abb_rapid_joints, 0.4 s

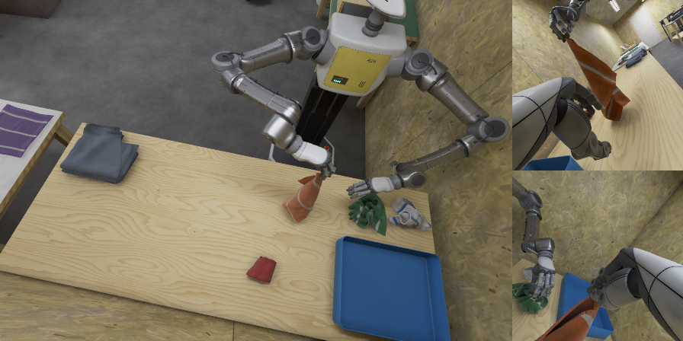R joints 71 68 -51 108 121 -38 -27, 652 -110 412, 15 48 -86, 26 82 50, 0, tips 18 49 132, 26 55 136, 7 60 135, -12 51 132. L joints 58 68 -87 112 21 7 47, 592 113 172, 19 -46 -87, -33 80 -50, 60, tips 12 -13 134, 25 -88 136, 6 -89 135, -11 -89 131. Torso joints 770. Base. Camera 1046 -332 1150, -43 -1 -90, -18 98 8
T_ROB_R: MoveAbsJ [70.9,67.9,-51.2,108.4,120.8,-38.3,-26.9], vmax, fine, tool0;
T_ROB_R: g_MoveTo 0.0;
T_ROB_R: Set_thumb [18.5,49.3,132.4];
T_ROB_R: Set_index [26.0,54.8,135.7];
T_ROB_R: Set_middle [6.8,59.7,134.8];
T_ROB_R: Set_ring [-11.5,50.8,131.7];
T_ROB_L: MoveAbsJ [58.2,67.6,-87.5,112.5,21.3,7.1,46.9], vmax, fine, tool0;
T_ROB_L: g_MoveTo 59.5;
T_ROB_L: Set_thumb [12.4,-12.8,133.7];
T_ROB_L: Set_index [25.1,-88.4,135.5];
T_ROB_L: Set_middle [6.4,-88.6,135.2];
T_ROB_L: Set_ring [-11.3,-89.0,131.5];
Set_torso [769.5];
Set_base [0.0,0.0,0.0];

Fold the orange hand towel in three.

T_ROB_R: Set_thumb [23.5,86.3,108.4];
T_ROB_R: Set_index [19.0,29.7,122.3];
T_ROB_R: Set_middle [5.7,46.2,128.3];
T_ROB_R: Set_ring [-11.5,51.7,131.7];
T_ROB_L: g_MoveTo 59.4;
T_ROB_L: Set_thumb [12.2,-12.6,133.5];
T_ROB_L: Set_index [25.1,-88.3,135.5];
T_ROB_L: Set_middle [6.4,-88.7,135.1];
T_ROB_L: Set_ring [-11.2,-89.1,131.6];
